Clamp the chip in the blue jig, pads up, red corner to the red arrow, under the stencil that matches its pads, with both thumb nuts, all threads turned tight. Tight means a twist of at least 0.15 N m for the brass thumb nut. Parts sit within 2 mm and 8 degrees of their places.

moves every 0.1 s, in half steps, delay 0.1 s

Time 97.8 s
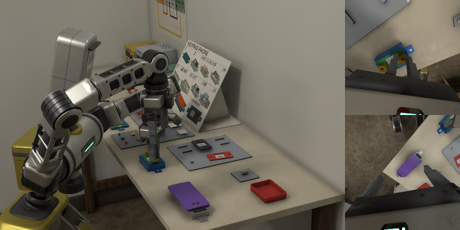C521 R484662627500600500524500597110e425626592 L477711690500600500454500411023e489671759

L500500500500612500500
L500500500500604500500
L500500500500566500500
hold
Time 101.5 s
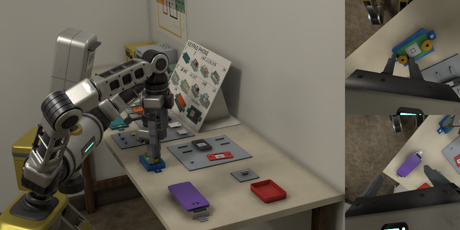C521 R484662627500600500524500597110e425626592 L476712690500600500540500592033e480653762

L500500500500510500500e498496500
L500500500500550500500e504506501
L500500500500590500500
L500500500500610500500
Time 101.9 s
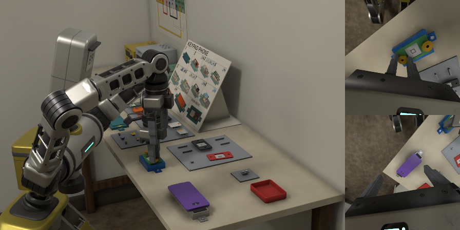C521 R484662627500600500524500597110e425626592 L476712690500600500548500588023e480653762

L500500500500612500500e512522500
L500500500500612500500
L500500500500612500500
L500500500500612500500e512522498
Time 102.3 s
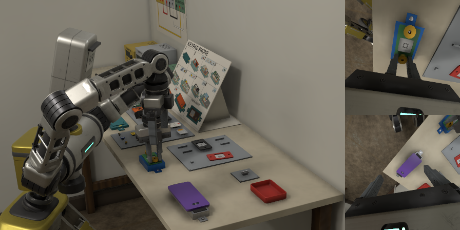C521 R484662627500600500524500597110e425626592 L477712690500600500597500526023e483658762

L500500498500612500500
L500500500500612500500
L500500500500612500500e510520497
L500498500500612500500
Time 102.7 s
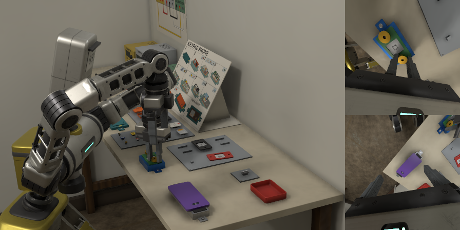C521 R485662627500600500524500597110e425626592 L477712690500600500585500447023e486663761

L500498500500612500500
L500498500500612500500e509520495
L500498500500614500500
L498500500500616500500
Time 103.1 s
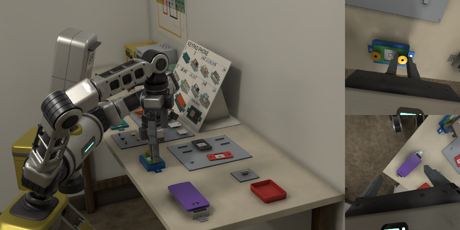C521 R485662627500600500524500597110e425626592 L477712690500600500520500402024e488668760

L498500500500616500500e507520495
L498500500500614500500
L500500500500608500500
L500500500500568500500
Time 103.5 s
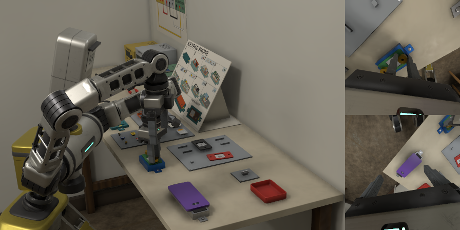C521 R484662627500600500524500597110e425626592 L476712690500600500441500419024e490672759

L500500498500528500500
hold
hold
L500500500500502500510
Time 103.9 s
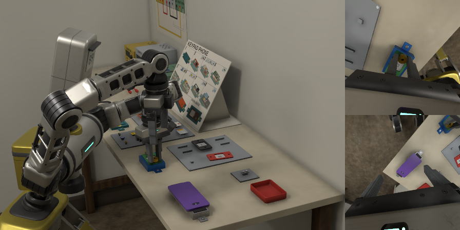C521 R484662627500600500524500597110e425626592 L476712690500600500420500439024e491674758

hold
hold
hold
hold
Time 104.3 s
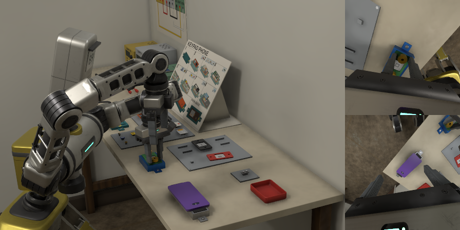C521 R484662627500600500524500597110e425626592 L476712690500600500420500440034e491674758

hold
L500480500e498486498
L500458500e490460500
L500434498e484440500
L500418500e476428500
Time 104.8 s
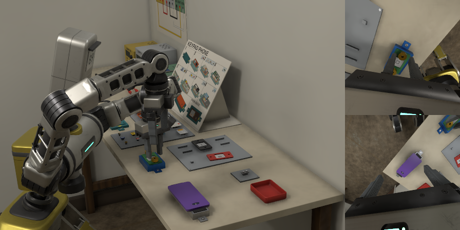C521 R484662627500600500524500597110e425626592 L476706690500600500420500440034e490671758

L498404500e473428496
L496402499500500500540e469428493
L491412495500500500540e472440488
L487430496500500500540e481458485
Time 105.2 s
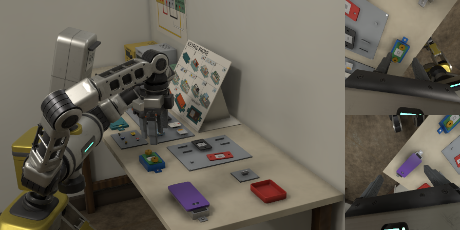C521 R485662627500600500524500597110e425626592 L476686689500600500420500440070e484656758

L483460492500500500536e492476485
L480486491e496486488
L485498494
hold
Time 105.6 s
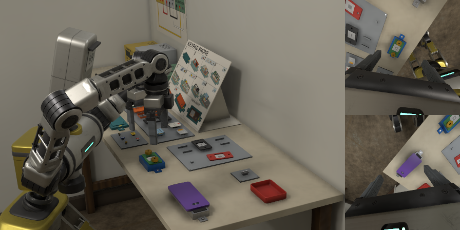C521 R484662627500600500524500597110e425626592 L472678688500600500420500440110e481649755

hold
hold
hold
hold
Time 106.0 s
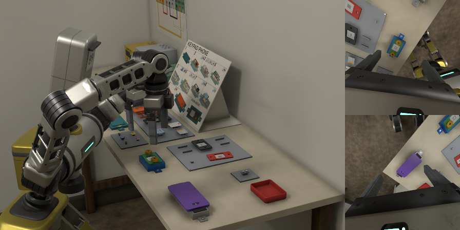C521 R484662627500600500524500597110e425626592 L472678688500600500420500440110e481649755

hold
hold
hold
hold
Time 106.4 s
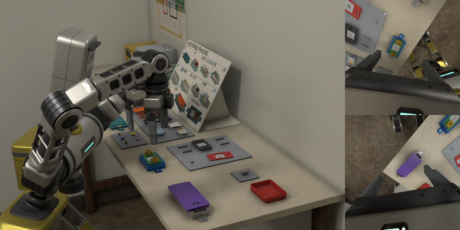C521 R484662627500600500524500597110e425626592 L472678688500600500420500440110e481649755

done
